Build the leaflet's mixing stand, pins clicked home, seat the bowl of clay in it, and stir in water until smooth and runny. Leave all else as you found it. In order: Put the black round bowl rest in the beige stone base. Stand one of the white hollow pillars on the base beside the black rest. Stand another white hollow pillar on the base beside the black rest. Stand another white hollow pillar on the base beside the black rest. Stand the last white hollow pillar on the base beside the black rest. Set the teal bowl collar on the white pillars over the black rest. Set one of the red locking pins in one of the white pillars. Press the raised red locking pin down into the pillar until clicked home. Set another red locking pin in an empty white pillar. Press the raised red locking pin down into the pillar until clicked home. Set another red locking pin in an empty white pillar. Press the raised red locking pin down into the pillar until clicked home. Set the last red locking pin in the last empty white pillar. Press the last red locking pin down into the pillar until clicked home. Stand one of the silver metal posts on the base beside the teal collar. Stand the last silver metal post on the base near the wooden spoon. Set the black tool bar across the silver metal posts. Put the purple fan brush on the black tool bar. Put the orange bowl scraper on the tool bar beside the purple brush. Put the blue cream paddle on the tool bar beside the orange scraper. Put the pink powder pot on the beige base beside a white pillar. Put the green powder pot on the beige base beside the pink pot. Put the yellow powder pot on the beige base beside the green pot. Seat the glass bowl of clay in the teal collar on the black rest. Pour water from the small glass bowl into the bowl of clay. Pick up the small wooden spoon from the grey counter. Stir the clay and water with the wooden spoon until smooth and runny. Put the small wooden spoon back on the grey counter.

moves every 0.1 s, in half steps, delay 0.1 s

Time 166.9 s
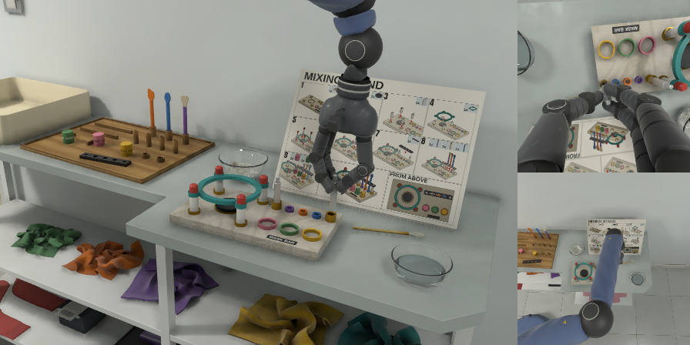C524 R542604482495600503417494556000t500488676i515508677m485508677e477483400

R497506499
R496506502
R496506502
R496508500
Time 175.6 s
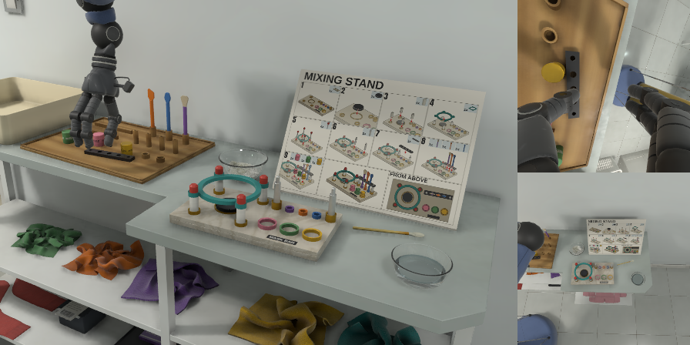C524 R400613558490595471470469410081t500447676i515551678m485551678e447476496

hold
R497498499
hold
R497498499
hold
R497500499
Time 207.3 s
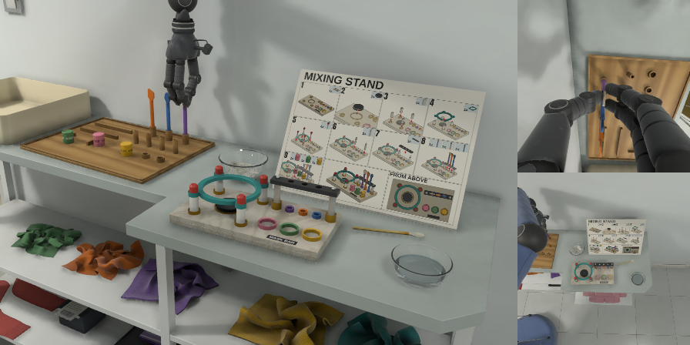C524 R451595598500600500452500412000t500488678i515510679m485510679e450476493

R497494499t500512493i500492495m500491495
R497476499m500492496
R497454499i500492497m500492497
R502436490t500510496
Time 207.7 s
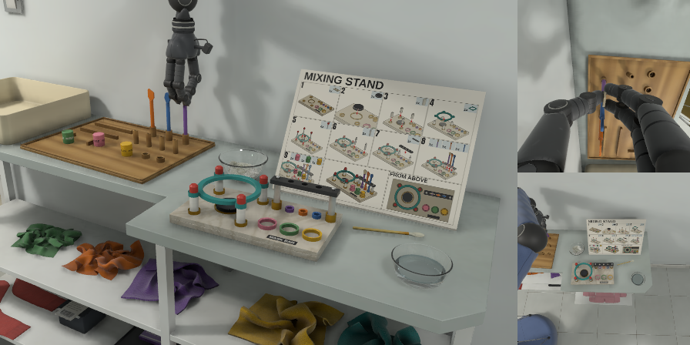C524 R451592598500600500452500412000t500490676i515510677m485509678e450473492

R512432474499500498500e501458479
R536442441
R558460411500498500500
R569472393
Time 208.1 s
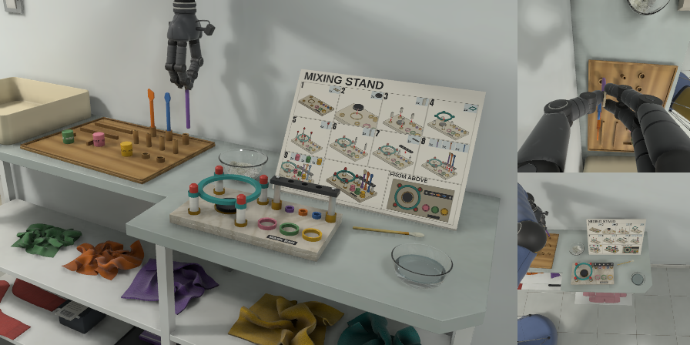C524 R456580590501600500452501412000t500490676i515510678m485509678e455465480

R572472389498498501500
R571470392498498501500e537480405
R569472393e533480405
R568474391498498501500e530486404
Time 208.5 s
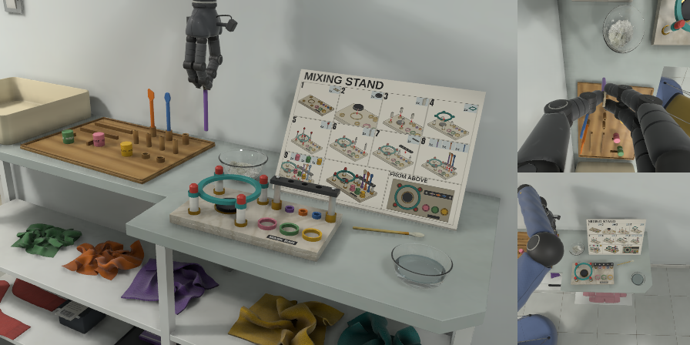C524 R472575567500600501454501411000t500490676i515510678m485509678e463460458

R570478390e526490404
R572480389498498501500
R571484387497496499500
R572486389
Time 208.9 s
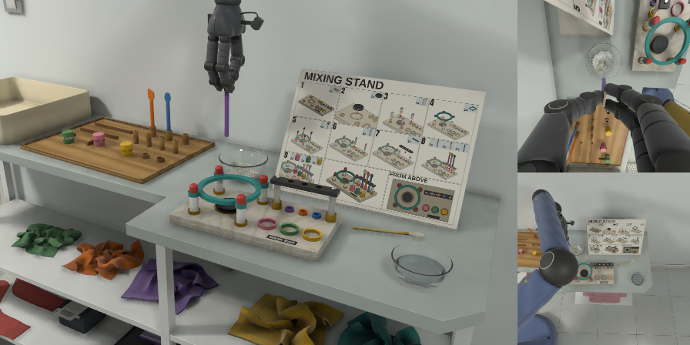C524 R487571544500600501455500411000t500490676i515510678m485509678e468457436

R572488389e514502407
R572490389500498500500e511502411
R572492389e507502415
R571496387
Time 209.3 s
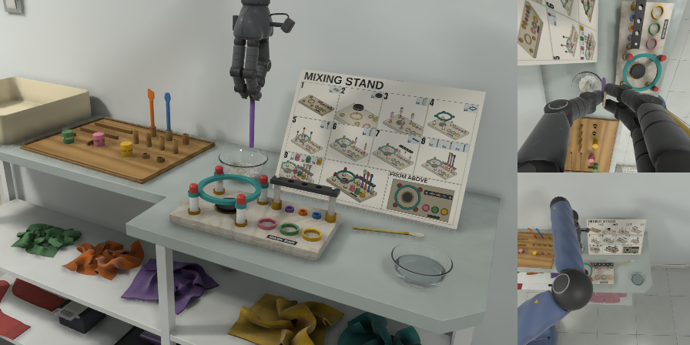C524 R503569520500600501457501410000t500490676i515510678m485509678e470457416

R570496390497498499500
R564496397
R559498409497498499500e501512445
R539504438500498500500e501510464
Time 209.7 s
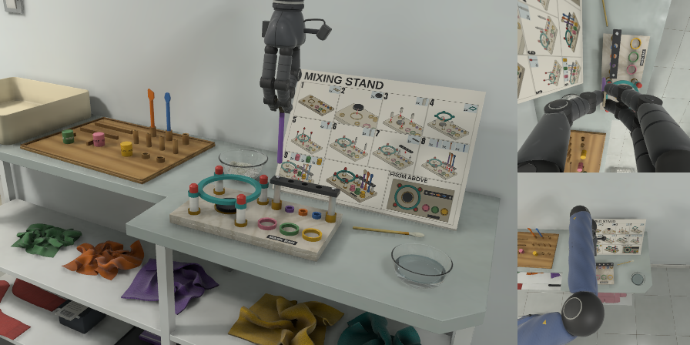C524 R517569498500600500458500409000t500490676i515510678m485509678e471459400

R522510463e501508484
R507508486e503510496
hold
hold
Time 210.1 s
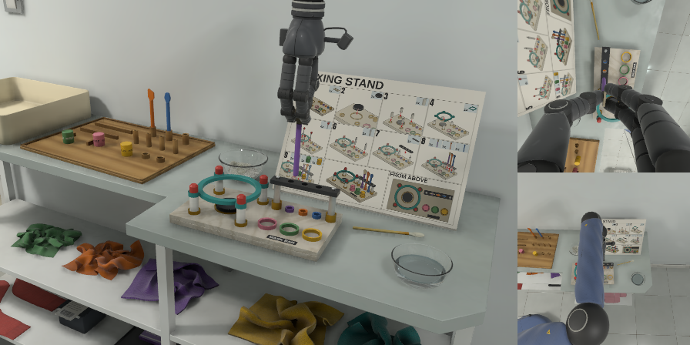C524 R522571491500600500459500409000t500490676i515510678m485509678e470460397

R497496499499500498500
R497496499
R496496500
R488500503
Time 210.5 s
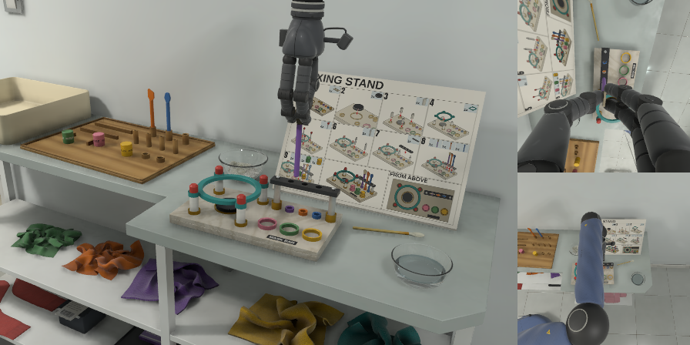C524 R522571491500600500459500409000t500490676i515510678m485509678e470460397

R483502506
R485506505
R490506502
R496508500
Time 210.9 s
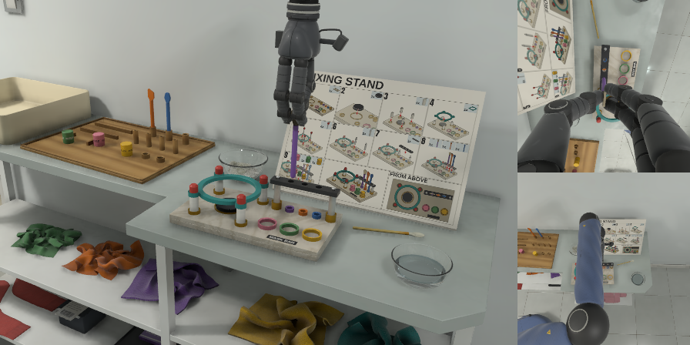C524 R520572491500600500459500409000t500490676i515510678m485509678e471460397

R498506501
R496506502
R496508500
R496508500
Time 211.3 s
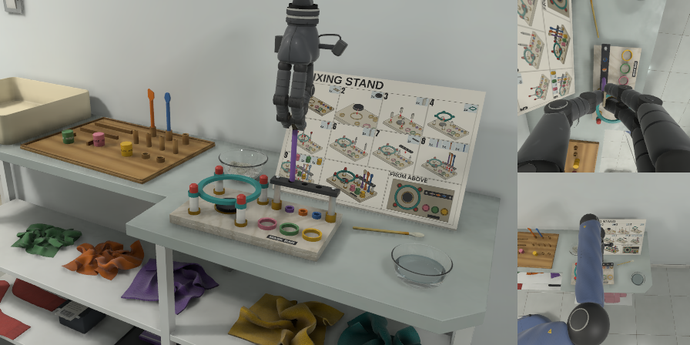C524 R520575492500600500459500409000t500490676i515510678m485509678e471461397

R497508499
hold
hold
hold
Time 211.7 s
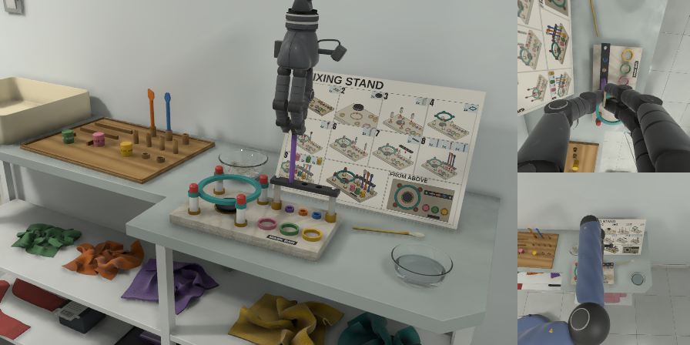C524 R520577491500600500459500409000t500490676i515510678m485509678e471462397

R496514500
R496530500
R497540499
R498536501
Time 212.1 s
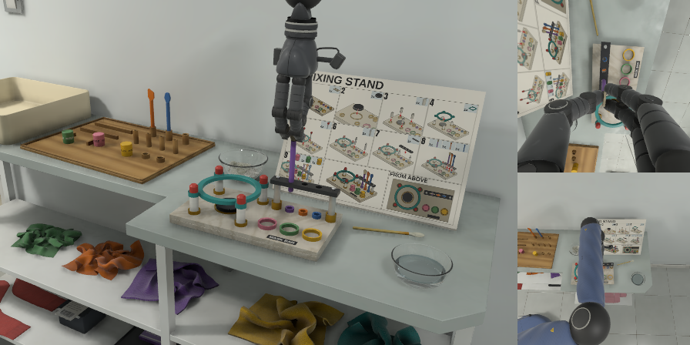C524 R520582491500600500459500409000t500490676i515510678m485509678e472465398

R496534500
R496524500e505512511
R496516500
R496510500
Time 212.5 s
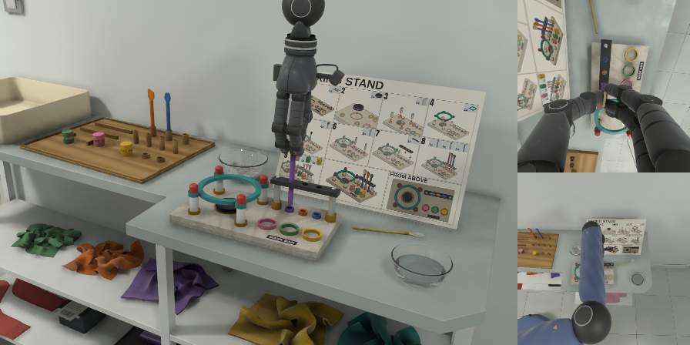C524 R520588491500600500459500409000t500490676i515510678m485509678e473467399

R497510499
R498508501
R498510501
R496510500
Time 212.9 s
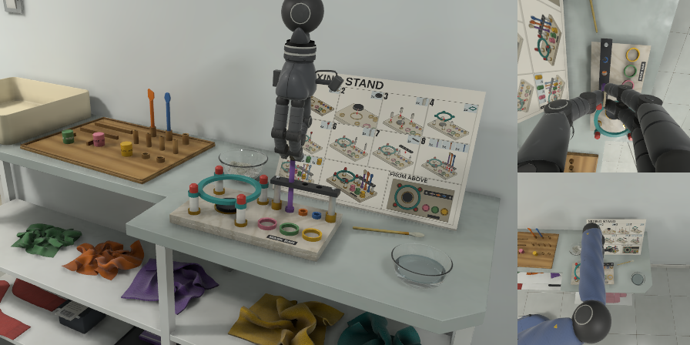C524 R520591492500600500459500409000t500490676i515510678m485509678e473468399

R496506500
hold
hold
Rt500508497i500494498m500493498
Rt500503499i500498499m500498499
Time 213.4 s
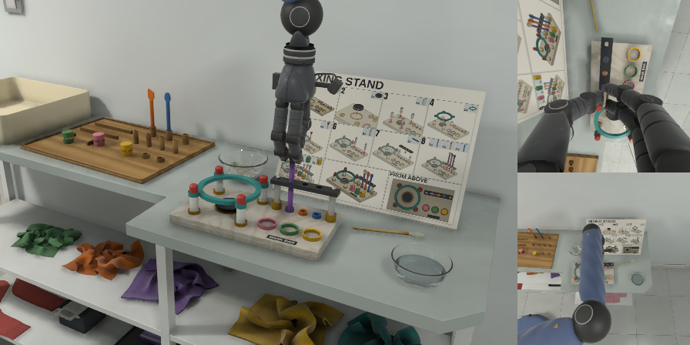C524 R520592492500600500459500409000t500490676i515510678m485510678e474469399

Rt500499500i500501500m500501500
Rt500498500i500502500m500502500
Rt500496500i500503500m500503500
Rt500496500i500504500m500504500
Rt500490500i500510500m500510500
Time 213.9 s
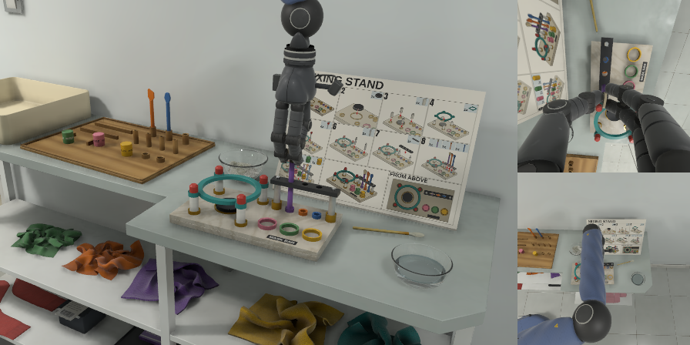C524 R520593492500600500459500409002t500487676i515512678m485512678e474470399

Rt500491500
Rm500507500
hold
R497494499
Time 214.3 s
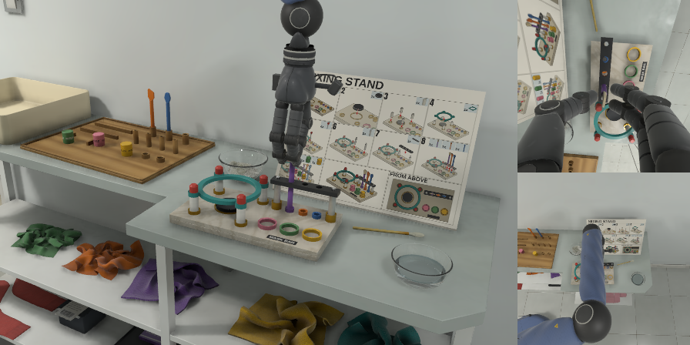C524 R520592492500600500459500409022t500477676i515521678m485521678e474470399

R497476499
R495456503
R485438516
R472436531
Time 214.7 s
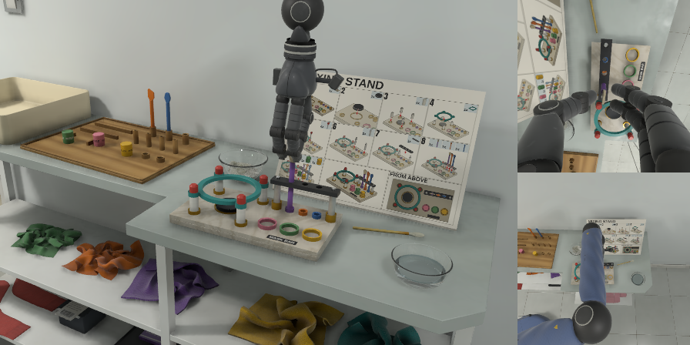C524 R520587492500600500459500409023t500477676i515522678m485522678e473466398

R451452560e495474546
R431474588
R418486602498502501500
R416488603
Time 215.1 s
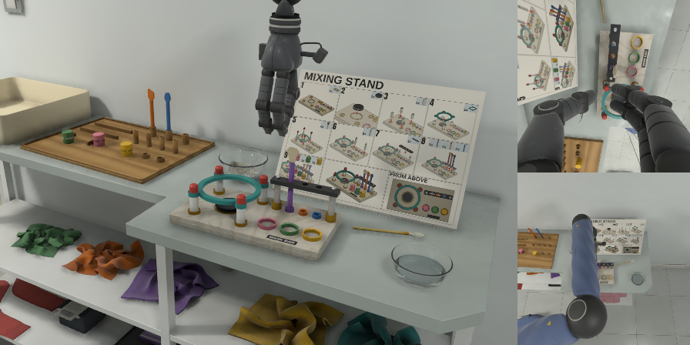C524 R509579506500600500459500409023t500477676i515522678m485522678e472462410

R415488602500502500500
R416486599e493494585
R415486602500502500500e490494588
R416490603e488498592
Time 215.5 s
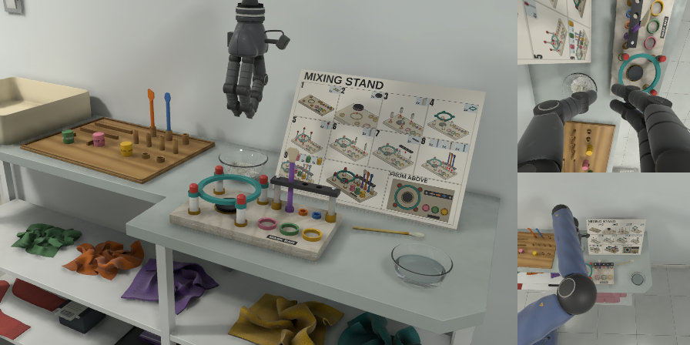C524 R494577524501600499457500410023t500477676i515522678m485522678e471460422

R416494603501502502500e486502593
R416496603503502501500e483504592
R417496601502502499500e480506593
R415500602502502499500e476512600
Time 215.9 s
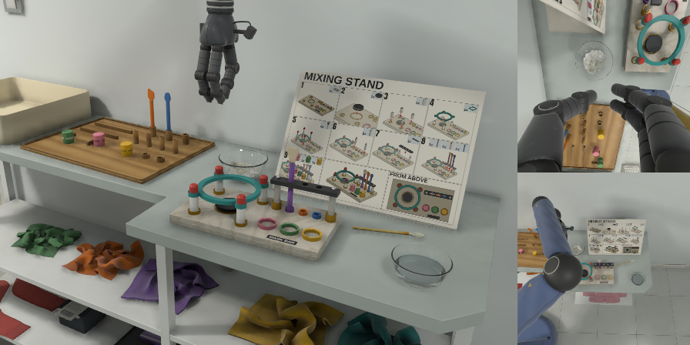C524 R477576546500600499456499410023t500477676i515522678m485522678e468459442

R415502602e472514601
R416504603501502502500e468516601
R415506602e463518601
R415510602502502499500e458520604
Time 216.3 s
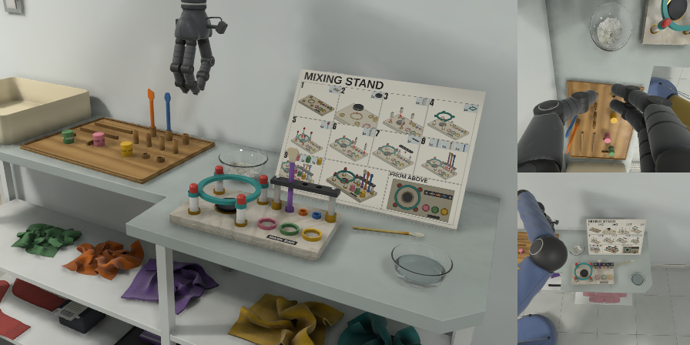C524 R460577567500600499455499411023t500477676i515522678m485522678e462460463

R416510603e454522601
R417512601502502499500e448522602
R415514602
R417512601502502499500
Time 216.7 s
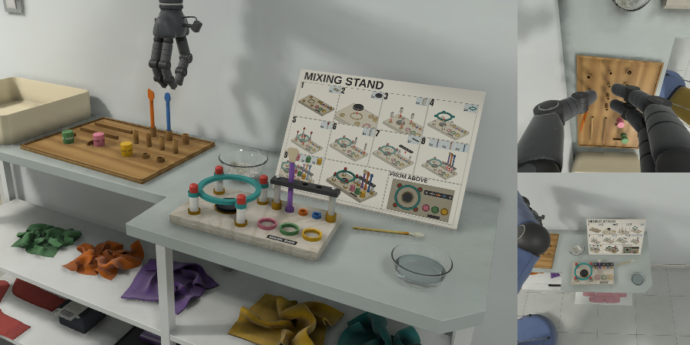C524 R443580589500600499453499412023t500477676i515522678m485522678e452463484

R422512594502502499500e431514594
R430512581e427500585
R451514556502502499500e447504560
R471518529
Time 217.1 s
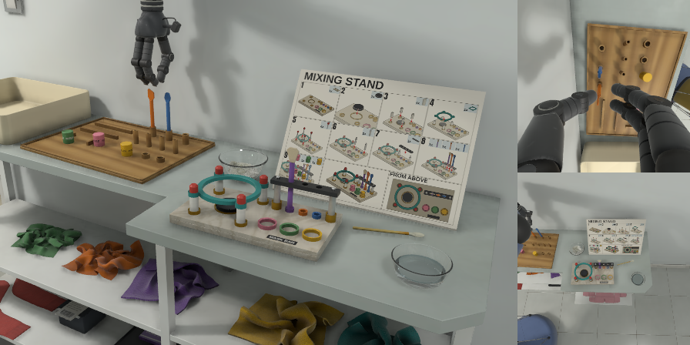C524 R426583610500600499452499412023t500477676i515522678m485522678e435465506

R491514509
R498504501
hold
hold
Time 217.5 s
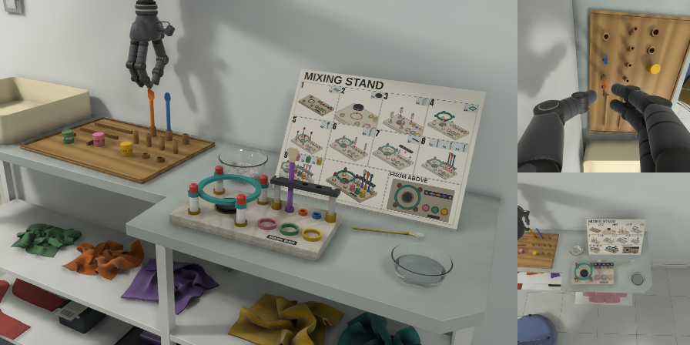C524 R425586612500600500452500412023t500477676i515522678m485522678e434467508

hold
hold
hold
R497500499
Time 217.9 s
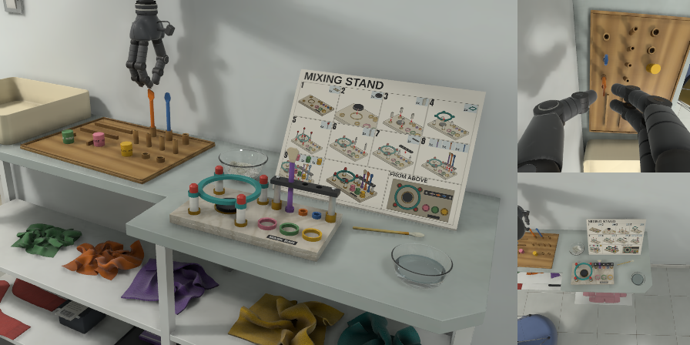C524 R424586613500600500452500412023t500477676i515522678m485522678e434467508

hold
hold
hold
R496500500
R496506500
